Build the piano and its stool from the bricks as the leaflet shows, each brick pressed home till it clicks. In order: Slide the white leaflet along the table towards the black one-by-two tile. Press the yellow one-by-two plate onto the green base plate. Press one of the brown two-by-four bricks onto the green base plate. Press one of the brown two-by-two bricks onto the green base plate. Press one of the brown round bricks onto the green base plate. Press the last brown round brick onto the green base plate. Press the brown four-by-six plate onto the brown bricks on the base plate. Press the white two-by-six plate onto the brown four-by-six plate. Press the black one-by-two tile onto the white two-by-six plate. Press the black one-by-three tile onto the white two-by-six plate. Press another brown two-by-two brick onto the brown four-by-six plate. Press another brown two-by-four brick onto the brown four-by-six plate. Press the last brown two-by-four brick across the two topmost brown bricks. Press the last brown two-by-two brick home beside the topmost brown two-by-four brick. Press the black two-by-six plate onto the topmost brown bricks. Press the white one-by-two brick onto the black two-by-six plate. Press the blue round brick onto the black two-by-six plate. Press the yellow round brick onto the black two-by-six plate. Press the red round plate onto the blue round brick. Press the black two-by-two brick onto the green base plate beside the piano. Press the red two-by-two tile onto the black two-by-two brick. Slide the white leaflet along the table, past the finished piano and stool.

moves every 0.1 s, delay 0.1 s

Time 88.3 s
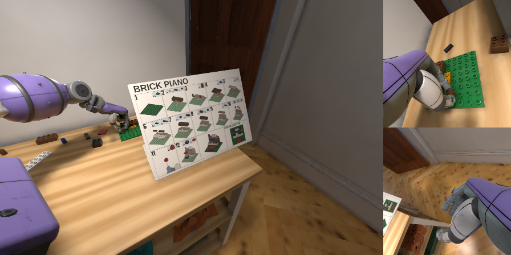C535 R618531262425556535564548559037t515521624i524573625m506572625r490540566e609535174 L423592383500600500441500420003t515467624i516442625m507456563r490458556e391528295 E535535

L500508500
L500510500
L500511500
L500512499
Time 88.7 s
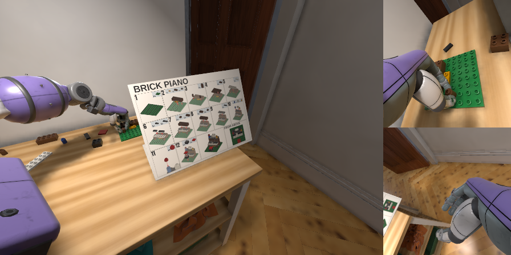C535 R618531262425556535564548560037t515521624i524573625m506572625r490540566e609535175 L423593383500600501441501419003t515468624i516443625m507456563r490458556e391528295 E535535

L500501501500500500500
L500501500499500500500
hold
hold
